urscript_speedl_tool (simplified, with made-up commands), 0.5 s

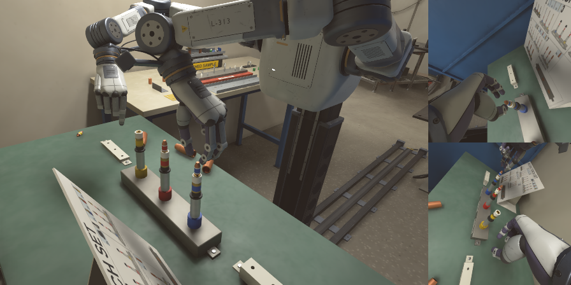R -229 330 715, 0 100 1, 36 0 -93, 12, tips 15 28 124, 15 66 126, 7 43 74, -10 41 66, -22 39 59. L -10 281 472, 0 100 0, -83 0 56, 22, tips 15 -28 124, 24 -65 125, 6 -65 125, -10 -40 66, -21 -39 59. Base. Camera 502, 3 48 88, 100 -7 0

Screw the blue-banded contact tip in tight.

right: speedl(in_tool([0.000, 0.000, 0.000, 0.00, 0.00, 0.00]), a=5)
right: rq_move(224)
right: set_thumb([0.000, 0.000, 0.000])
right: set_index([0.000, 0.000, 0.000])
right: set_middle([0.000, 0.000, 0.000])
right: set_ring([0.000, 0.000, 0.000])
right: set_little([0.000, 0.000, 0.000])
left: speedl(in_tool([-0.002, 0.003, 0.005, 0.00, 0.00, -0.05]), a=5)
left: rq_move(196)
left: set_thumb([0.000, 0.000, 0.000])
left: set_index([0.000, 0.000, 0.000])
left: set_middle([0.000, 0.000, 0.000])
left: set_ring([0.000, 0.000, 0.000])
left: set_little([0.000, 0.000, 0.000])
set_base([0.000, 0.000, 0.000])
